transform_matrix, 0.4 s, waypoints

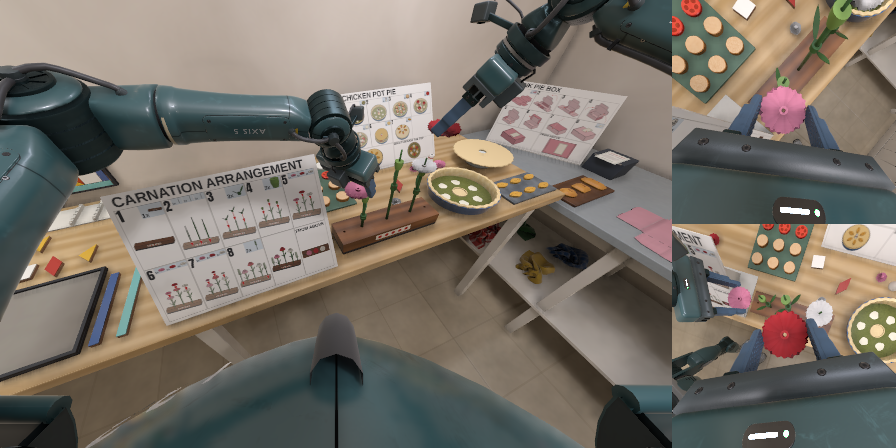R 557 -212 355, 30 40 -86, 80 -60 0, 60. L 534 -50 220, 40 -30 -87, -61 -79 0, 60. Base. Head 0 46. Camera 110 0 534, 70 0 -72, 0 -100 0
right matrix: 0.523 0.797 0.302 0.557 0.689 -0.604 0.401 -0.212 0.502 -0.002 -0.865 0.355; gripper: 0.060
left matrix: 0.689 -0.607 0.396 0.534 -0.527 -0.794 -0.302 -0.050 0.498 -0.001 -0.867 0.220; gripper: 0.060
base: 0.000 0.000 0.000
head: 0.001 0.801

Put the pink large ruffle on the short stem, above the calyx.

right gripper: 0.051
left matrix: 0.689 -0.608 0.396 0.545 -0.527 -0.794 -0.302 -0.056 0.498 -0.001 -0.867 0.220; gripper: 0.051
